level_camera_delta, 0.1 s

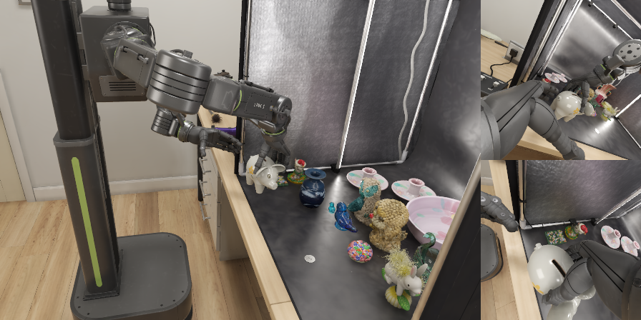R 90 465 833, -29 94 -19, 61 33 72, 67, tips 13 0 105, 17 81 105, 3 77 105, -11 73 102, -23 76 91. L -30 430 870, 52 29 -80, -84 0 -55, 81, tips 12 18 99, 18 -98 100, 3 -98 101, -11 -98 98, -24 -96 80. Camera 1322, 2 47 88, 100 -5 0

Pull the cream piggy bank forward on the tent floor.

R500537501500500500485t502533497i499476500m500490499r500500500l500500500 L500500500m500501501l500500500
